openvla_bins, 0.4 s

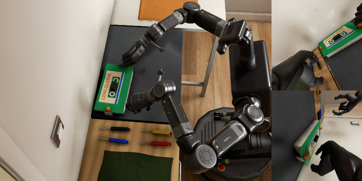R -61 -154 1669, -75 21 63, -22 82 -53, 21, tips 15 22 124, 16 72 125, 6 44 74, -10 40 66, -22 39 60. L 19 81 1456, 3 55 84, 99 7 -8, 56, tips 15 -11 124, 24 -82 125, 6 -82 125, -10 -40 66, -21 -39 60. Base. Camera 1399, -4 -55 -84

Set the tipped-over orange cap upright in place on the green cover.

129 137 142 130 129 129 57 128 128 128 128 128 128 128 128 128 128 128 128 128 128 128 128 128 128 128 128 128 149 128 128 128 128 128 128 128 128 128 128 128 128 128 128 128 128 128 128
